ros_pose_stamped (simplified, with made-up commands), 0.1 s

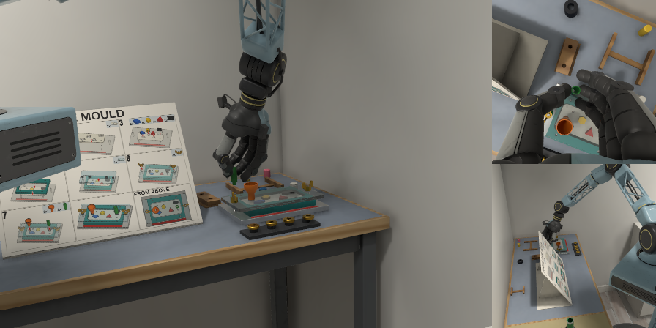R 812 -49 898, 18 39 -91, 91 -42 0, 11, tips 0 -16 175, 30 13 177, 0 18 178, -30 13 177. Camera -428 -617 1198, 90 39 -21, 39 -92 -5
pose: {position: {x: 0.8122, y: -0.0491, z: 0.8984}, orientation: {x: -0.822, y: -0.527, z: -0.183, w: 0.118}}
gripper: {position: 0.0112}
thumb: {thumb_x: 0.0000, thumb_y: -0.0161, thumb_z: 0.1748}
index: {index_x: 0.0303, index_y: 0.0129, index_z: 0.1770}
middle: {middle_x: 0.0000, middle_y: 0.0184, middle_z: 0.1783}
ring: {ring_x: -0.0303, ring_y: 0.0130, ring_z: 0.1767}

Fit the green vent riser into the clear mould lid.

pose: {position: {x: 0.8132, y: -0.0795, z: 0.9020}, orientation: {x: -0.886, y: -0.419, z: -0.186, w: 0.074}}
gripper: {position: 0.0000}
thumb: {thumb_x: 0.0000, thumb_y: -0.0117, thumb_z: 0.1734}
index: {index_x: 0.0303, index_y: 0.0134, index_z: 0.1771}
middle: {middle_x: 0.0000, middle_y: 0.0123, middle_z: 0.1762}
ring: {ring_x: -0.0303, ring_y: 0.0126, ring_z: 0.1766}
